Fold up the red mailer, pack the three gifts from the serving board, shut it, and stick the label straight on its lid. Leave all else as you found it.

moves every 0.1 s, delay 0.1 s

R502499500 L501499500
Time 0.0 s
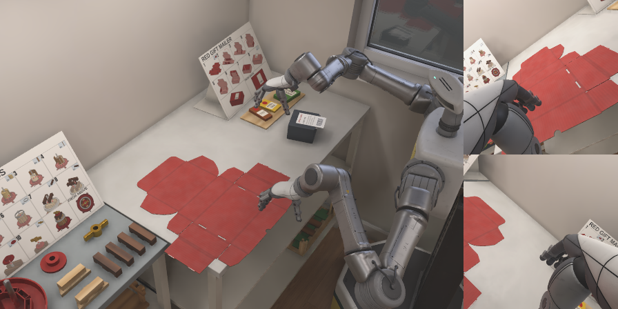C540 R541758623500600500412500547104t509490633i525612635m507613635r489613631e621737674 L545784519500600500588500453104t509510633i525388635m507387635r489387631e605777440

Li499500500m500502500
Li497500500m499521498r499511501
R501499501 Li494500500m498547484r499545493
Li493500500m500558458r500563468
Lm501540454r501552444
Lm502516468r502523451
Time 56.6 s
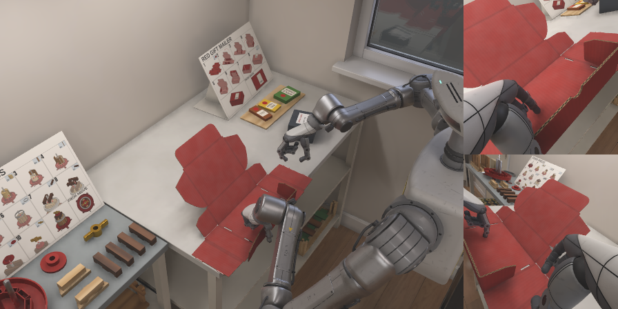C540 R559784580498597474400500507024t515523622i517579623m507547580r489543572e671727609 L529808519521598504559491420053t511497634i516402635m507453581r489457571e534780411

R467527538482520491500 Li500484497
R460533547478524489500
R460533544479524489500
R465529530484520491500 Lt500500501
R470524511489514494500 Li500483497
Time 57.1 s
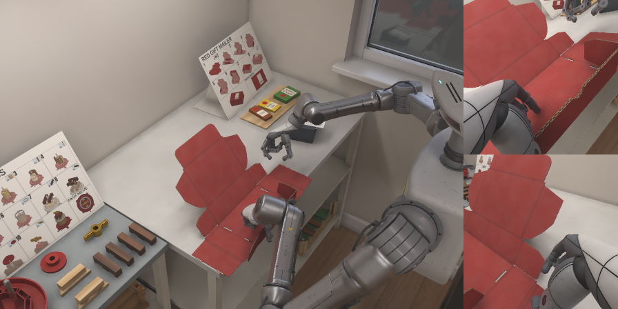C540 R542798597500583444410524536024t515523622i517579623m507547580r489543572e650736607 L529808519520598504559491420053t511497633i516403635m507453581r489457571e534780411

R475520491495508497500
R481513479499504499500e484508494
R496499477501506500500e504501500 Li499482497
R509486480503511500500e522498504 Lt500499500
R514483478508519502500e532509500
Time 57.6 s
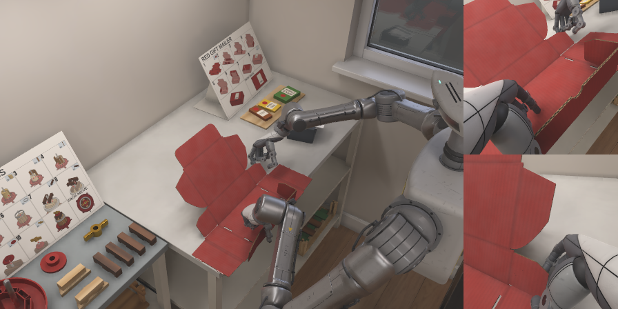C540 R534804592496579438416531545024t515523622i517579623m507547580r489543572e644739604 L529808519521598504559491420053t511497634i517402635m507453581r489457571e534780411

R509485472513525505500i500499500e527525492
R503488467515527505500e512538483
R497492465515526505500e493543477
R494496465515524504500i500498500 Li500489497
R492500465515521503500 Li500493498
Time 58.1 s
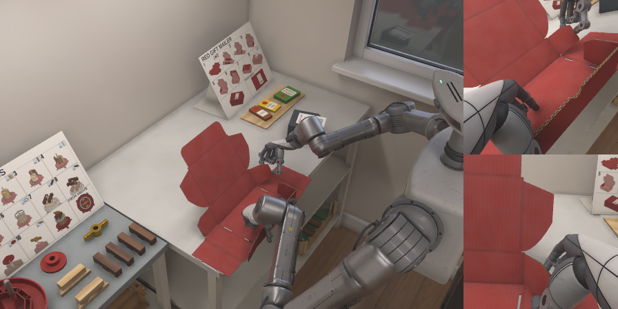C540 R537796577467589467445510583024t515523622i517579624m507547580r489543572e651756597 L529808519520598504559491420058t511497634i516392634m507453581r489457571e534780411

R489504467515515503500 Li500497499
R486508469515509503500i500498499e467525473 Li500501500
R484514473514503503500e472518477 Li500505501
R482517478513499504500e478514480 Lt500501499i500507501
R481519485510498504500e482510484 Li500509502
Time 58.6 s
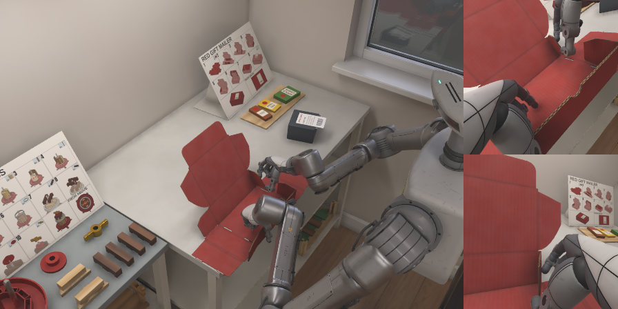C540 R531799564458590496462486591024t515523622i517578623m507547580r489543572e639767586 L529808519520598504559491420059t511496634i516389633m507453581r489457571e534780411

R480519490506498502500 Li500511502
R478519495502497501500 Li500514502
R479517498 Li500516503
R487510500i500501501 Lt500499501i499518503
R499501499 Li499519503
